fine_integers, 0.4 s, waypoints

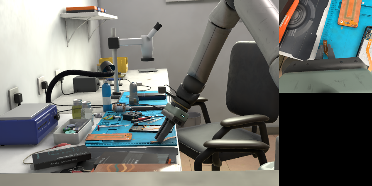R 367 -427 820, 56 19 -81, 32 -95 0, 14. Camera 344 693 1195, 8 -98 -19, -100 -7 -4
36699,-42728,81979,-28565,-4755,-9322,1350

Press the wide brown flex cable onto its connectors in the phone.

36795,-43165,83975,-28652,-4511,-9352,901
